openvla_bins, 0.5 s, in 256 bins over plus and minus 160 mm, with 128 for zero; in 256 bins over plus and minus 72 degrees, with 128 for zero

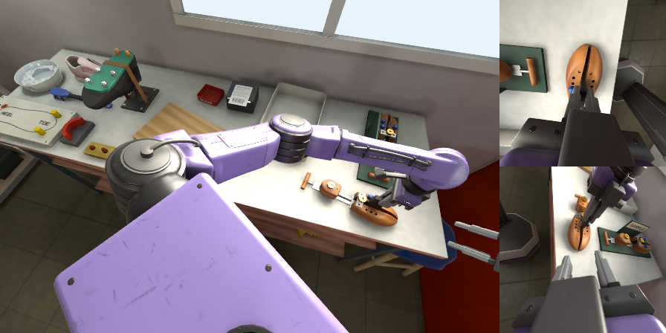R 546 180 547, -61 -23 76, 25 -96 -8, 45. L 413 104 631, 0 48 88, -46 77 -43, 13. Base. Head 48 61. Camera 702, 0 -48 -88

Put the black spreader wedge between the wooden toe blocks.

128 128 128 128 128 128 123 128 131 132 128 128 128 1 128 128 128 128 128
